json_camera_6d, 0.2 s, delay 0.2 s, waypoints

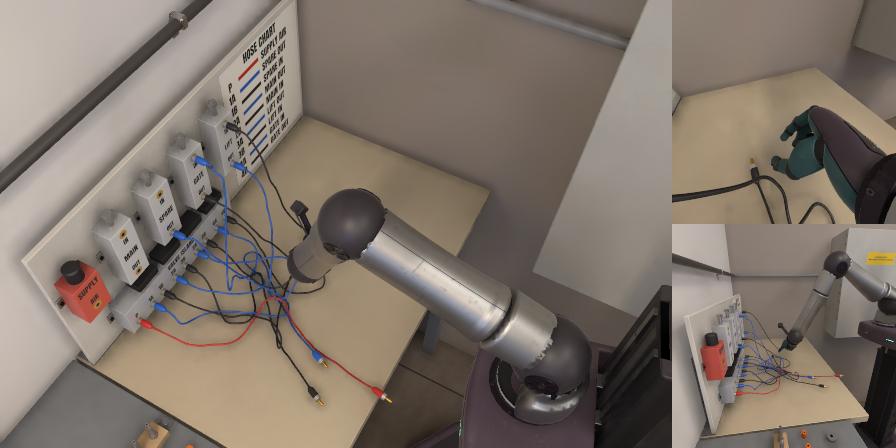R -11 19 1511, -27 -1 96, 91 -34 25, 16, tips 15 25 124, 15 68 125, 7 44 74, -10 40 66, -21 39 60. Base. Camera 1280, 0 -59 -80
{"arm": {"position": [-0.011, 0.019, 1.511], "rotation": [-0.321, -0.942, -0.100, 0.909, -0.336, 0.247], "gripper": 0.016, "thumb": [0.015, 0.025, 0.124], "index": [0.015, 0.068, 0.125], "middle": [0.007, 0.044, 0.074], "ring": [-0.010, 0.040, 0.066], "little": [-0.021, 0.039, 0.060]}, "base": [0.000, 0.000, 0.000]}

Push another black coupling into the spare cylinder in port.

{"arm": {"position": [-0.031, 0.022, 1.526], "rotation": [-0.329, -0.938, -0.106, 0.904, -0.345, 0.251], "gripper": 0.016, "thumb": [0.015, 0.025, 0.124], "index": [0.015, 0.069, 0.126], "middle": [0.007, 0.044, 0.074], "ring": [-0.010, 0.040, 0.065], "little": [-0.021, 0.039, 0.058]}, "base": [0.000, 0.000, 0.000]}
